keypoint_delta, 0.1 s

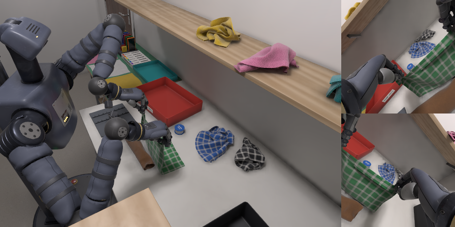R -25 603 592, 31 94 15, 77 -34 54, 0, tips 18 48 121, 18 58 126, 4 49 123, -13 48 121, -27 50 109. L -115 601 779, 31 94 15, -90 34 -27, 0, tips 13 -43 125, 24 -46 124, 6 -51 126, -10 -43 56, -22 -42 51. Base. Camera 1588, 1 62 78, 100 -1 0

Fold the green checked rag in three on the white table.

R507509507498500498499501497t502524486i501478490m500495497r500500500l500500500 L510507509495502495503499497t507461480i493515492m498519488r500500500l501500499 B500500500
